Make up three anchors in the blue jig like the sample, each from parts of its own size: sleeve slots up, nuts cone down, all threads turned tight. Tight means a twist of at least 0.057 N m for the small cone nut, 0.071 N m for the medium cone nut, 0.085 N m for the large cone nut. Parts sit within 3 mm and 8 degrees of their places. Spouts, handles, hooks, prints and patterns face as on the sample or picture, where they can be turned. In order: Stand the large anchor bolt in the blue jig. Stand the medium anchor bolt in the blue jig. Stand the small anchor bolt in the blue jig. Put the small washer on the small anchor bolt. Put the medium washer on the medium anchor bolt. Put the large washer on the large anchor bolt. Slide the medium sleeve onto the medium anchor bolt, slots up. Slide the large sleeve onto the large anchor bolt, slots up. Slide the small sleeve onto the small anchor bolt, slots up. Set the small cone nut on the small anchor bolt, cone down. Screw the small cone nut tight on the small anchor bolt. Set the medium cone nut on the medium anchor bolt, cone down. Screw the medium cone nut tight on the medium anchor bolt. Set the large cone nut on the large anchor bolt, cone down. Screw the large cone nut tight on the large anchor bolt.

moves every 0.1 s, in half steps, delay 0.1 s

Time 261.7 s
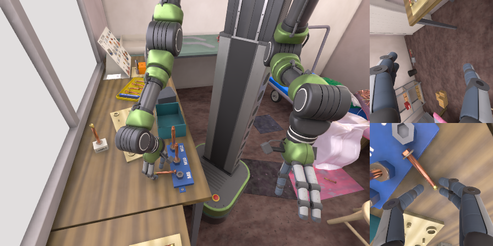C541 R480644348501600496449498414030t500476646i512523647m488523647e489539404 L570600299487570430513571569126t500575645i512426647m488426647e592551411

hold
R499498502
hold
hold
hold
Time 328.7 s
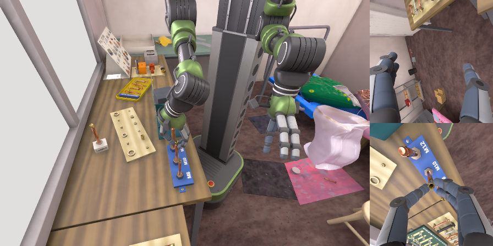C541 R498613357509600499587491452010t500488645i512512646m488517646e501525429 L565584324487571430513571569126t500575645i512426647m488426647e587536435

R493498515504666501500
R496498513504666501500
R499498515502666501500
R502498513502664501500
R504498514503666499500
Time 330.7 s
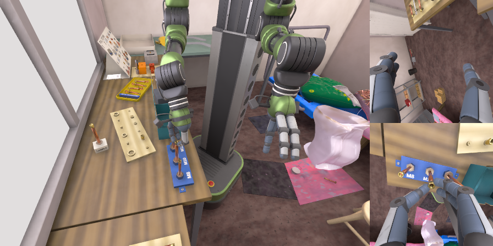C541 R500613359494600504450493586010t500488645i512512646m488517646e497537456 L565584324487571430513571569126t500575645i512426647m488426647e587536435

hold
R499498502499498502500t500499500i500496498
R499498504497490501500t500499500i500499500
R498498506499464502500i500501500m500501500
R497498508499434502500t500499500i500503500m500503500
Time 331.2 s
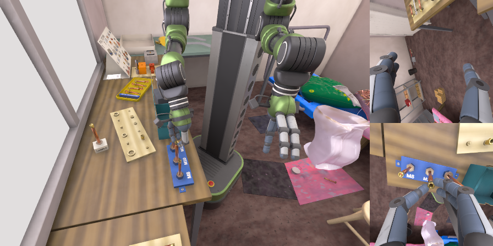C541 R500613359493600504446493584012t500486646i512513646m488517646e497537456 L565584324487570430513571569126t500575645i512426647m488426647e587536435

R497498509500396500500t500498500i500504500m500504500
R495498509500368500500m500501500
R494498506501350498500t500497500m500498500
R494498504501342498500t500497500
R495498503501338498500
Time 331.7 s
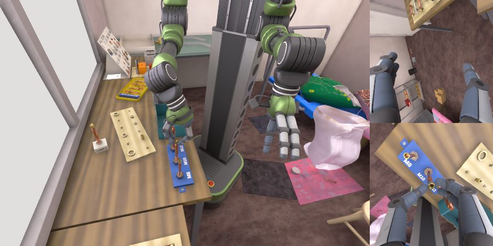C541 R498613360491600497402491518017t500483646i512516646m488518646e494534448 L565584324487571430513571569126t500575645i512426647m488426647e587536435

R493496502501336498500t500498500
R493496502501336498500
R494496500503338499500i500501500
R494496500504338499500
R494496498504338499500
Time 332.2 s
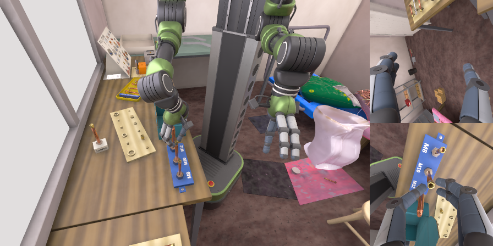C541 R497613359497599490438491422019t500482646i512517646m488517646e494527432 L565584324487571430513571569126t500575645i512426647m488426647e587536435

R497496497504338499500
R497496495504338499500
R500496494504336501500
R501498496502336501500
R502498494501336503500
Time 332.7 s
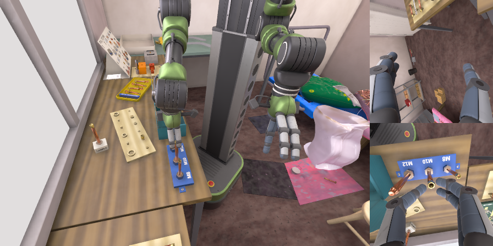C541 R497613358507600494539492408019t500482646i512517646m488517646e498522425 L565584324487571430513571569126t500575645i512426647m488426647e587536435

R503498497501338503500
R505498497501338503500
R506498500501338503500
R508498501501336503500
R508498501499336504500
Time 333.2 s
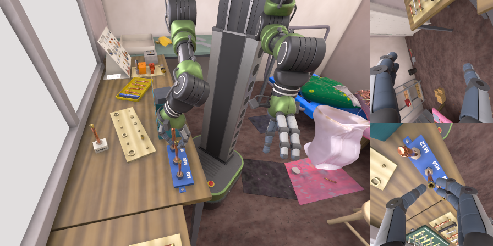C541 R498613357509600503599492491019t500481646i512517646m488517646e502528435 L565584324487571430513571569126t500575645i512426647m488426647e587536435

R508498503499336504500
R507498504499340504500
R504496506499354502500
R503496505497376501500
R501496503497416501500
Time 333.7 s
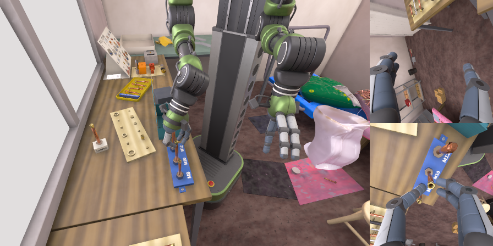C541 R499613357501600509560492580019t500481646i512517646m488517646e501535449 L565584324487570430513571569126t500575645i512426647m488426647e587536435

hold
R499500502497480501500
hold
hold
hold
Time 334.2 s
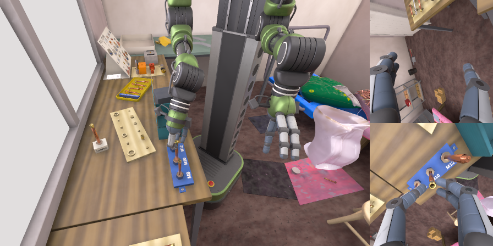C541 R499613357499600508542494590019t500481646i512517646m488517646e500536452 L565584324487571430513571569126t500575645i512426647m488426647e587536435

Rt500505500i500497501
Ri500495499
Rt500505500
Ri500494498
R501498503t500502500i500495499
Ri500495499
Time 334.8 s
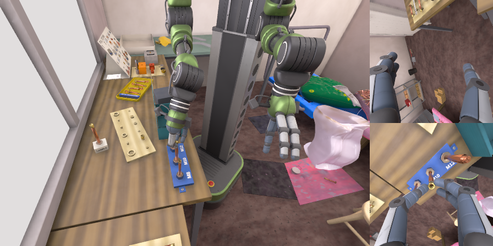C541 R499613357499600508542494590012t500486646i512512646m488517646e500536452 L565584324487571430513571569126t500575645i512426647m488426647e587536435

Rt500503499i500495499
Rt500504498
Rt500506498
Rt500506497
hold
hold
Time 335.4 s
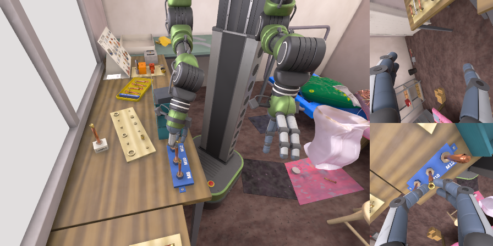C541 R499613357499600508542494590010t500488645i512512646m488517646e500536452 L565584324487571430513571569126t500575645i512426647m488426647e587536435

R497498501501530498500
R496498501501564498500
R494498500501606498500
R492498497500636500500
R492498499499654502500
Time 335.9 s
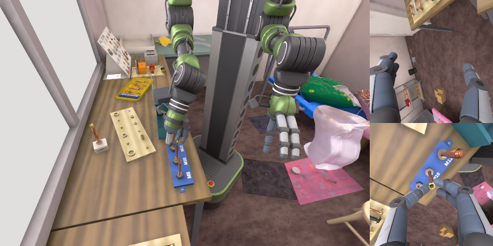C541 R499613357503600508570492571009t500489645i512513646m488517646e501534447 L565584324487570430513571569126t500575645i512426647m488426647e587536435

R489498501499662502500
R489498503501664503500
R490498505501666503500
R491498508501666503500
R492498510501666503500
